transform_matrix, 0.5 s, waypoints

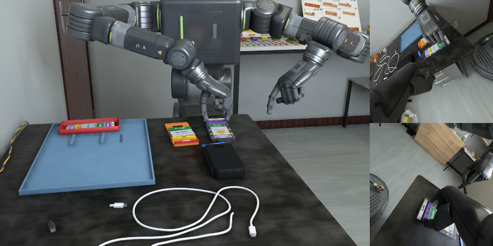R 405 56 774, 0 0 -100, -12 99 0, 30, tips 15 15 124, 15 78 125, 6 43 72, -10 41 63, -22 40 57. L 464 265 822, -3 11 -99, -29 95 11, 0, tips 33 -77 94, 28 -109 121, 6 -41 64, -10 -37 59, -22 -37 55. Base. Camera 1502 32 1161, -94 -6 -35, -6 100 -1
right matrix: -0.993 -0.121 0.004 0.405 -0.121 0.993 0.000 0.056 -0.004 -0.001 -1.000 0.774; gripper: 0.030; thumb: 0.015 0.015 0.124; index: 0.015 0.078 0.125; middle: 0.006 0.043 0.072; ring: -0.010 0.041 0.063; little: -0.022 0.040 0.057
left matrix: -0.956 -0.293 -0.026 0.464 -0.294 0.949 0.111 0.265 -0.008 0.114 -0.993 0.822; gripper: 0.000; thumb: 0.033 -0.077 0.094; index: 0.028 -0.109 0.121; middle: 0.006 -0.041 0.064; ring: -0.010 -0.037 0.059; little: -0.022 -0.037 0.055
base: 0.000 0.000 0.000

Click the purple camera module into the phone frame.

right matrix: -0.993 -0.120 0.004 0.405 -0.120 0.993 -0.001 0.056 -0.004 -0.001 -1.000 0.773; gripper: 0.035; thumb: 0.015 0.011 0.124; index: 0.015 0.080 0.125; middle: 0.006 0.043 0.074; ring: -0.010 0.040 0.066; little: -0.022 0.040 0.059
left matrix: -0.956 -0.293 -0.027 0.464 -0.294 0.949 0.111 0.265 -0.007 0.114 -0.993 0.822; thumb: 0.033 -0.078 0.094; middle: 0.006 -0.040 0.065; little: -0.022 -0.038 0.055
